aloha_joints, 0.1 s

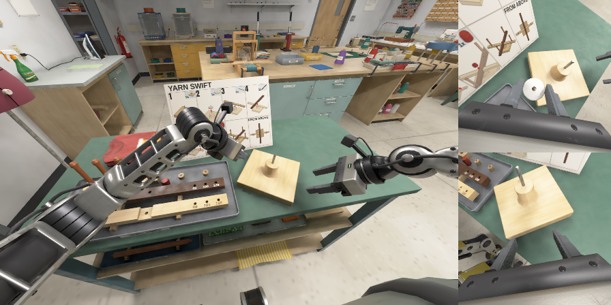R joints 20 108 -55 125 -59 19 -48, 345 -341 77, 46 43 -78, 68 -73 0, 72. L joints 55 7 -59 97 -135 76 13, 470 -123 132, 35 -56 -76, -85 -53 0, 43. Torso joints 403. Base. Head -13 43. Camera 121 -18 462, 72 -16 -68, -22 -98 0
[0.964, 0.115, -1.029, 1.687, -2.351, 1.320, 0.226, 0.39, 0.356, 1.886, -0.960, 2.188, -1.026, 0.329, -0.840, 0.66, 0.403, 0.000, 0.000, 0.000, -0.219, 0.745]

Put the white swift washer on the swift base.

[1.028, -0.011, -1.052, 1.560, -2.291, 1.301, 0.146, 0.30, 0.354, 1.885, -0.960, 2.186, -1.029, 0.329, -0.841, 0.66, 0.403, 0.000, 0.000, 0.000, -0.218, 0.744]
